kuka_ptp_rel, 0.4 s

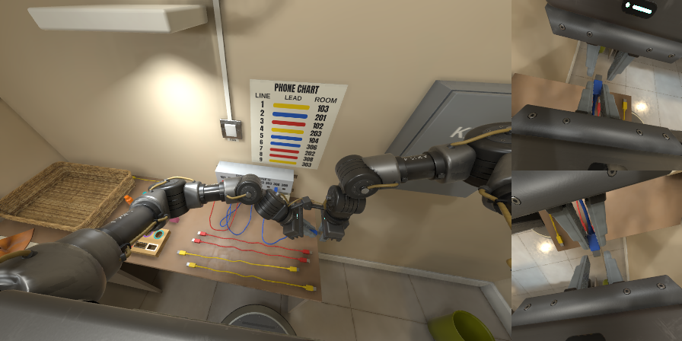R joints 93 27 -116 121 -67 -9 94, 417 -192 988, 0 0 -100, 100 -5 0, 26. L joints 57 10 -81 96 -45 -15 60, 422 -154 986, -4 -76 -65, -100 5 0, 14. Torso joints 874. Base. Camera 131 10 1571, 69 9 -72, 12 -99 0

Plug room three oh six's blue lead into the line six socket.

R: PTP_REL {A1 3.40, A2 6.91, A3 0.22, A4 3.62, A5 -1.34, A6 2.18, A7 -3.34}
L: PTP_REL {A1 -2.44, A2 6.64, A3 2.23, A4 6.20, A5 2.63, A6 -7.73, A7 4.73}
L: GRIP(0.0)
